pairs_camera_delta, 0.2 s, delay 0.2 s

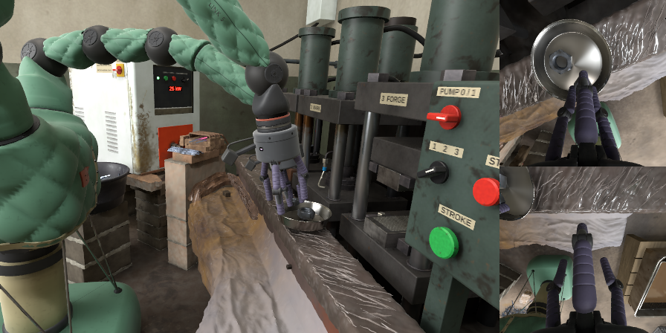R 70 67 622, 16 94 30, 68 11 -72, 70. L 116 85 818, 23 96 19, 26 12 -96, 25. Camera 529, 4 -97 -26

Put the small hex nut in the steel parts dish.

R: position x=+0 y=+0 z=+1 rotation rx=-0.1 ry=+0.0 rz=+0.0 | L: position x=+3 y=+13 z=+5 rotation rx=-0.3 ry=+0.6 rz=-2.3 grip=-11
